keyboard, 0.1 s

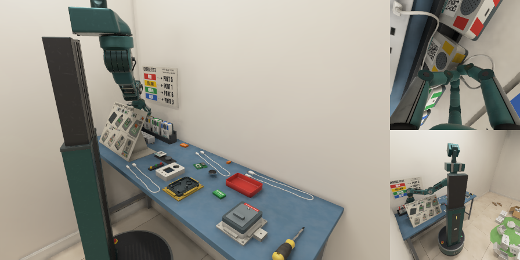R -357 433 1586, 39 79 48, 58 -61 53, 1, tips 0 1 143, 11 6 151, -11 6 151. Base. Camera 1404, 0 33 94, 100 0 0

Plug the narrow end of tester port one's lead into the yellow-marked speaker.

> z26 thumb 0 -2 1
